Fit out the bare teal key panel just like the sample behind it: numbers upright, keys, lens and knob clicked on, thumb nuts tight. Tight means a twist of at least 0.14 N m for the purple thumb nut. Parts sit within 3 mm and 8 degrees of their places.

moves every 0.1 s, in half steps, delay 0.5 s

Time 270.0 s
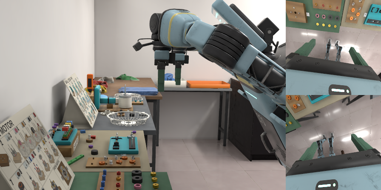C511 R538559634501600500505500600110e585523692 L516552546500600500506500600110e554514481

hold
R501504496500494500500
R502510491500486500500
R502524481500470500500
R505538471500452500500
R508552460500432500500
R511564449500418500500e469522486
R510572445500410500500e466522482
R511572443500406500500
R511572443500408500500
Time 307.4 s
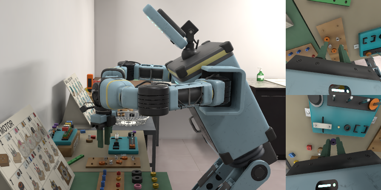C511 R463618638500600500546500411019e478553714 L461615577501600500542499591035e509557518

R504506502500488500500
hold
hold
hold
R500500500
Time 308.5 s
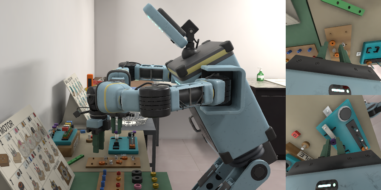C511 R471620643500600500593500464019e479554719 L458618573500600500531500595035e509558517

R500508500
hold
hold
R500502500500546500500e498496496
R500502500500594500500
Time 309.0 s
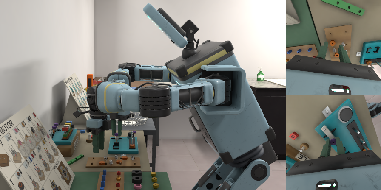C511 R471623643500600500593500464019e479556719 L458618573500600500531500595035e509558517

R500502500500614500500
R498502500500616500500e500502498
R498502500500616500500
R498502500500614500500
R498502500498614500500e500502500
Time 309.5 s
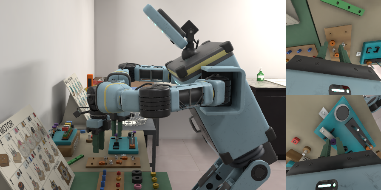C511 R471623643500600500583500444019e478556719 L458618573500600500531500595035e509558517

R498502500498616502500
R498502502500616500500
R498502502500616500500e500500500
R498502502500616500500
R498502502500616500500
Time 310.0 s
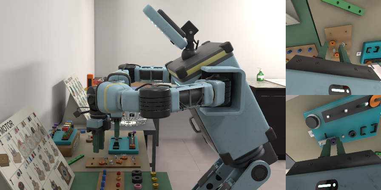C511 R471623643500600500490500400019e478557719 L458618573500600500531500595035e509558517

R500502502500614500500e500504498
R500502502500614500500
R500502502500616500500
R500502502500616500500e500500500
R500502502500616500500
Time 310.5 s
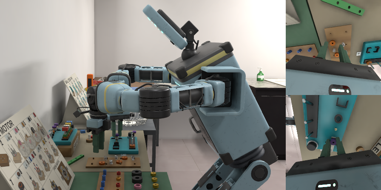C511 R471623643500600500408500461019e478557719 L458618573500600500531500595035e509558517

R500502502500614500500
R500502502498614500500
R500502502498616500500e502506504
R500502502500616500500
R500502502500616500500e500502500
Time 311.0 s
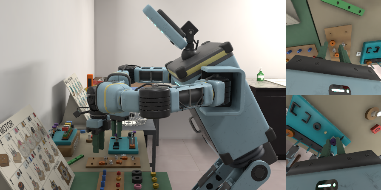C511 R471623643500600500422500563019e478558719 L458618573500600500531500595035e509558517

R500502502500614500500
R500502500500614500500e500504502
R500502500498616500500
R500502500498608500500e500502500
R500502500500568500500
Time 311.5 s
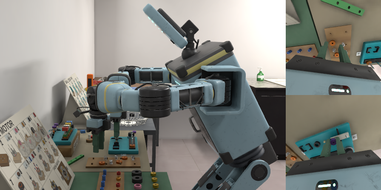C511 R471624643500600500517500598019e479560719 L458618573500600500531500595035e509558517

hold
hold
hold
R500502502500500500510
R500500502500492500500
